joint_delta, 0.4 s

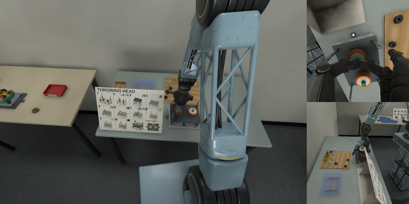R joints -1 30 -7 129 10 21 13, 548 -41 931, 0 1 -100, 88 -47 0, 0, tips 0 -10 153, 30 95 176, 0 6 155, -30 95 176. Torso joints 569. Base. Camera 12 195 1714, 62 -8 -78, -12 -99 0

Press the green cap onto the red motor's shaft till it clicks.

R495483493502495517504501t500490503i500521488m500509503r500525485 T499 B500500500
